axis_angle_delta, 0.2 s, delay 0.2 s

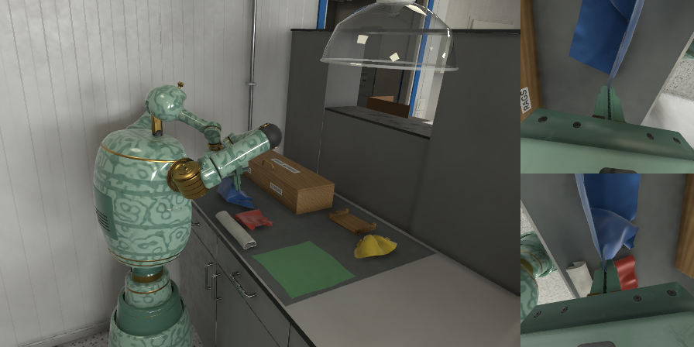R 422 -47 1021, 13 -3 -99, 97 -22 13, 2. L 475 170 1020, 14 -4 -99, -96 22 -15, 2. Base. Camera -532 -1219 1644, 64 69 -34, 74 -67 5

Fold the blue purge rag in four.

right position: -1.0 0.1 -0.9; rotation: 0.36 0.67 0.65 0.2; gripper: 0.0
left position: -1.0 0.2 -0.9; rotation: 0.60 0.57 -0.56 0.1; gripper: 0.0
base: 0.0 0.0 0.0
